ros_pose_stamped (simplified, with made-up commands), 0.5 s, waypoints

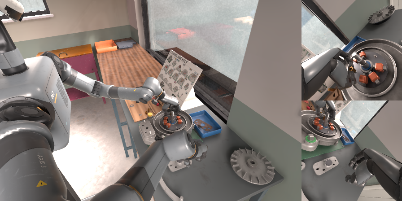R 531 -253 131, 0 -2 -100, 91 42 -1, 29, tips 17 24 124, 26 70 125, 6 70 125, -13 40 66. L 604 66 91, -1 0 -100, -97 25 0, 2, tips 17 -32 108, 25 -56 109, 6 -44 67, -13 -41 60. Base. Camera 286 -575 702, 24 78 -58, 93 -35 -8
right_pose: {position: {x: 0.5309, y: -0.2531, z: 0.1308}, orientation: {x: 0.540, y: 0.842, z: -0.010, w: 0.007}}
right_gripper: {position: 0.0293}
right_thumb: {thumb_x: 0.0171, thumb_y: 0.0240, thumb_z: 0.1235}
right_index: {index_x: 0.0256, index_y: 0.0700, index_z: 0.1247}
right_middle: {middle_x: 0.0056, middle_y: 0.0695, middle_z: 0.1248}
right_ring: {ring_x: -0.0131, ring_y: 0.0401, ring_z: 0.0664}
left_pose: {position: {x: 0.6040, y: 0.0663, z: 0.0913}, orientation: {x: 0.614, y: -0.789, z: 0.000, w: 0.004}}
left_gripper: {position: 0.0018}
left_thumb: {thumb_x: 0.0171, thumb_y: -0.0318, thumb_z: 0.1078}
left_index: {index_x: 0.0248, index_y: -0.0561, index_z: 0.1092}
left_middle: {middle_x: 0.0056, middle_y: -0.0440, middle_z: 0.0672}
left_ring: {ring_x: -0.0133, ring_y: -0.0413, ring_z: 0.0600}
base: {forward: 0.0000, left: 0.0000, turn_left: 0.000}

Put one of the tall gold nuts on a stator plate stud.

right_pose: {position: {x: 0.5309, y: -0.2530, z: 0.1309}, orientation: {x: 0.540, y: 0.842, z: -0.010, w: 0.007}}
right_gripper: {position: 0.0296}
right_thumb: {thumb_x: 0.0172, thumb_y: 0.0236, thumb_z: 0.1236}
right_index: {index_x: 0.0252, index_y: 0.0702, index_z: 0.1247}
right_middle: {middle_x: 0.0056, middle_y: 0.0697, middle_z: 0.1249}
right_ring: {ring_x: -0.0131, ring_y: 0.0401, ring_z: 0.0666}
left_pose: {position: {x: 0.6049, y: 0.0675, z: 0.0822}, orientation: {x: 0.611, y: -0.792, z: 0.000, w: 0.004}}
left_gripper: {position: 0.0000}
left_thumb: {thumb_x: 0.0181, thumb_y: -0.0350, thumb_z: 0.1067}
left_index: {index_x: 0.0248, index_y: -0.0529, index_z: 0.1077}
left_middle: {middle_x: 0.0056, middle_y: -0.0440, middle_z: 0.0671}
left_ring: {ring_x: -0.0132, ring_y: -0.0413, ring_z: 0.0599}
